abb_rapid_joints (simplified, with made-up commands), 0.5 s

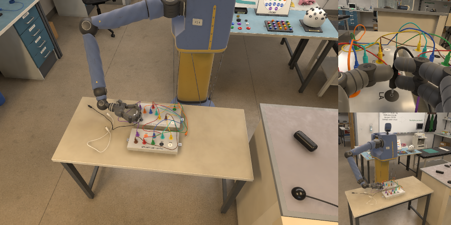R joints 73 75 -122 90 23 61 155, 642 -438 94, 21 97 -14, 98 -21 1, 1, tips 0 -13 159, 15 9 161, -15 12 161. Torso joints 728. Base. Camera 1591 -227 1249, -64 -1 -77, -1 100 0
MoveAbsJ [72.6,75.0,-122.4,90.1,23.4,60.7,154.5], v10, fine, tool0;
g_MoveTo 1.1;
Set_thumb [0.0,-13.5,159.3];
Set_index [15.2,8.6,160.5];
Set_middle [-15.2,11.7,161.1];
Set_torso [727.8];
Set_base [0.0,0.0,0.0];

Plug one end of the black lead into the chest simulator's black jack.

MoveAbsJ [68.2,74.1,-118.5,89.1,22.9,60.5,153.0], v40, fine, tool0;
g_MoveTo 0.0;
Set_thumb [0.0,4.7,147.1];
Set_index [15.2,-5.5,151.4];
Set_middle [-15.2,-5.1,151.8];
